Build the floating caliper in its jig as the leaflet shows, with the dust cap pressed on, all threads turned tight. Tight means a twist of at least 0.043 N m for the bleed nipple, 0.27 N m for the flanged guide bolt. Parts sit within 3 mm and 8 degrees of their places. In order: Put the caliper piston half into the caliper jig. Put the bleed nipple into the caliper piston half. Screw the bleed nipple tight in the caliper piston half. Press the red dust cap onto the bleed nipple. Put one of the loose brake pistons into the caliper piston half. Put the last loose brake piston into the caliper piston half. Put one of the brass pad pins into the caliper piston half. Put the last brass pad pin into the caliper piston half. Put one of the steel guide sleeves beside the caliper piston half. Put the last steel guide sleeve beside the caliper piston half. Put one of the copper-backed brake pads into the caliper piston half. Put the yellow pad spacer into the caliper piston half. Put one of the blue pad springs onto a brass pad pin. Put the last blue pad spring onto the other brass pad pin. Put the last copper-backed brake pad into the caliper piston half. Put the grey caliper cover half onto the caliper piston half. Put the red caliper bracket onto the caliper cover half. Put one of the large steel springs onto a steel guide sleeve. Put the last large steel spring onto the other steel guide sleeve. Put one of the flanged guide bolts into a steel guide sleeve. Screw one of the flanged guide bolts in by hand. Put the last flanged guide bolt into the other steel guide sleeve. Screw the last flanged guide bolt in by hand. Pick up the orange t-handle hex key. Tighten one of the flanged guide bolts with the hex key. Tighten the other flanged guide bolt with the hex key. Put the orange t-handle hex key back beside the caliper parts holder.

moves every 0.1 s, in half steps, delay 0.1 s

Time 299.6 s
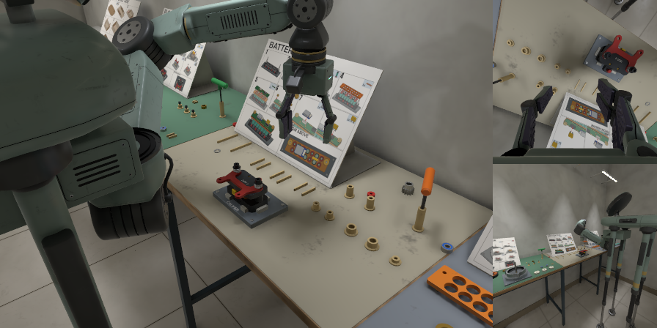C531 R527595433499600500407500538081e441554461

R612502458499410498500e622504489
R611502459501412497500e619512484
R611502459501412497500e613506471
R612504460502412499500e608506462
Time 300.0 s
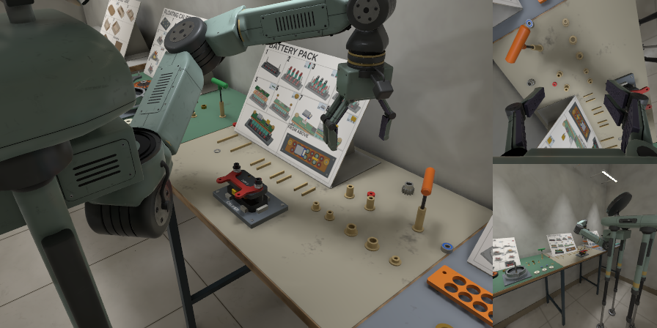C531 R551595424499600500404499473100e468556460

R611502459502412499500e606506455
R601504462501420497500
R586508469501430497500
R564524478501448497500
